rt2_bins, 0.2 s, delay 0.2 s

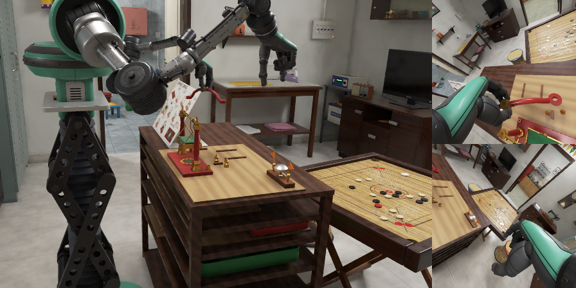R 468 -413 430, 7 3 -100, 91 41 8, 44, tips 15 6 124, 15 87 126, 6 44 74, -10 40 66, -22 39 60. L 480 177 315, 3 -6 -100, -77 -64 2, 16, tips 15 -29 124, 24 -60 125, 6 -61 125, -10 -43 56, -22 -42 51. Base. Camera -61 -1365 563, 35 89 -29, 94 -35 3

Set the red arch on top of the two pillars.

0 128 128 128 128 128 128 136 128 128 128 128 128 128 128 128 128 128 128 128 128 128 128 105 112 123 134 131 102 251 128 128 128 128 128 128 128 128 128 128 128 128 128 128 128 128 128 128
